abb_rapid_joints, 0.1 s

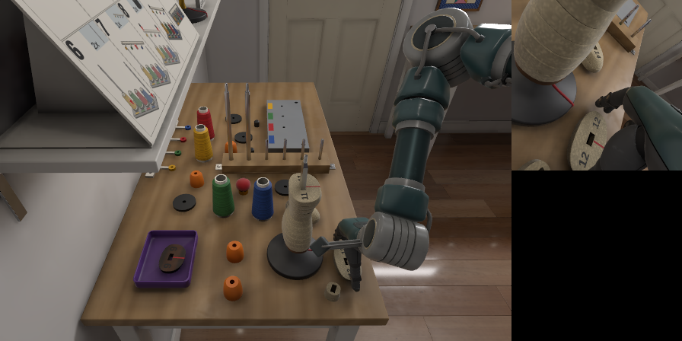R joints 79 55 -128 121 -136 92 -21, 357 -291 20, -5 -2 -100, 21 -98 1, 96, tips 15 -12 123, 24 105 125, 6 106 126, -10 40 66, -21 39 59. Torso joints 736. Base. Camera 475 139 591, 13 -76 -63, -99 -16 -1
MoveAbsJ [79.1,55.0,-127.5,120.7,-135.8,92.0,-21.2], vmax, fine, tool0;
g_MoveTo 96.0;
Set_thumb [15.0,-12.0,123.1];
Set_index [24.2,105.2,124.5];
Set_middle [6.3,106.2,125.6];
Set_ring [-9.7,40.2,66.1];
Set_little [-21.1,39.5,59.5];
Set_torso [735.8];
Set_base [0.0,0.0,0.0];

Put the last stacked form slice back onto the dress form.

MoveAbsJ [78.5,54.7,-127.7,120.1,-136.4,91.4,-21.4], vmax, fine, tool0;
Set_thumb [15.0,-12.0,123.3];
Set_index [24.1,105.3,124.7];
Set_middle [6.2,106.4,125.5];
Set_ring [-9.8,40.5,65.9];
Set_little [-21.7,39.5,59.0];
Set_base [-0.1,-0.1,0.0];
